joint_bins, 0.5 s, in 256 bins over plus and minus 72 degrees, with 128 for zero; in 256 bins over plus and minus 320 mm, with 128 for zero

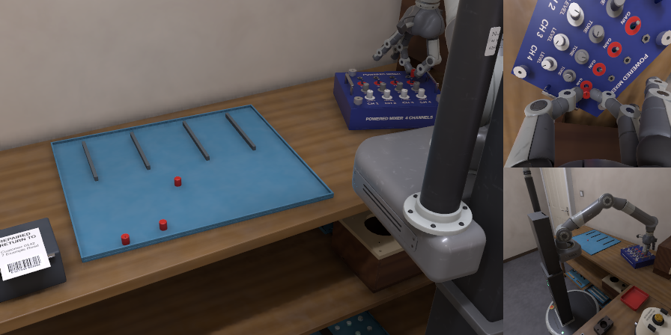R joints 18 54 -15 70 -1 65 -71, 682 -305 912, 5 1 -100, 95 29 5, 10, tips 0 -19 175, 30 108 170, 0 14 177, -30 94 176. Torso joints 787. Base. Camera -567 599 1549, 79 -28 -55, -33 -94 0

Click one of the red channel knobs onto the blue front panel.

128 129 129 127 128 128 127 0 128 128 128 128 128 128 128 128 128 128 128 128 128 128 128 128
